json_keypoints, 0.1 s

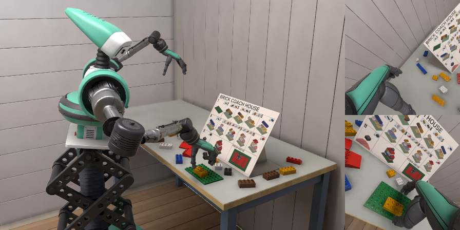R 442 -235 815, 0 2 -100, 97 24 0, 67, tips 15 6 124, 23 89 126, 7 88 125, -10 41 60, -22 40 55. L 447 312 1114, 0 0 -100, -100 -1 0, 96, tips 15 12 123, 21 -106 124, 4 -106 125, -13 -107 122, -28 -104 102. Base. Camera 49 -1446 1426, 20 93 -30, 98 -22 -1
{"right": {"points": [441.5, -236.9, 934.9, 399.3, -245.2, 814.7, 483.9, -224.8, 815.1], "thumb": [14.8, 6.5, 124.3], "index": [23.2, 88.5, 125.6], "middle": [6.8, 88.3, 125.4], "ring": [-9.7, 41.3, 60.0], "little": [-21.6, 39.8, 54.6]}, "left": {"points": [447.6, 312.2, 1233.8, 389.5, 311.6, 1113.8, 505.5, 312.5, 1113.7], "thumb": [15.1, 12.0, 123.1], "index": [21.1, -105.7, 124.2], "middle": [4.0, -106.2, 125.3], "ring": [-12.5, -106.9, 121.6], "little": [-28.1, -104.4, 102.2]}, "base": [0.0, 0.0, 0.000]}

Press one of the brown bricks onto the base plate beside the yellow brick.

{"right": {"points": [479.4, -266.4, 954.6, 424.6, -270.5, 834.3, 534.9, -258.7, 834.8], "thumb": [14.8, -8.5, 124.3], "index": [23.2, 99.5, 125.6], "middle": [6.8, 102.3, 125.4], "ring": [-9.7, 40.3, 65.0], "little": [-21.0, 39.5, 58.6]}, "left": {"points": [448.2, 312.2, 1233.3, 390.0, 311.6, 1113.4, 506.0, 312.6, 1113.2]}, "base": [-0.1, -0.2, 0.000]}
